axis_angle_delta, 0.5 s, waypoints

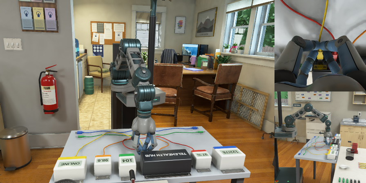R 590 -181 41, 3 0 -100, 85 53 2, 13, tips 0 -11 154, 10 0 153, 0 21 157, -21 0 157. Base. Camera 1267 -503 509, -89 37 -26, 38 92 3

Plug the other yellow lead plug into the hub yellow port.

position: 1.3 -0.4 0.0; rotation: -0.23 -0.97 0.01 6.9; gripper: 0.0; thumb: 0.0 0.3 -0.2; index: -0.5 0.0 -0.3; middle: 0.0 -1.6 -0.8; ring: 1.5 0.0 -0.8
base: 0.0 0.0 0.0
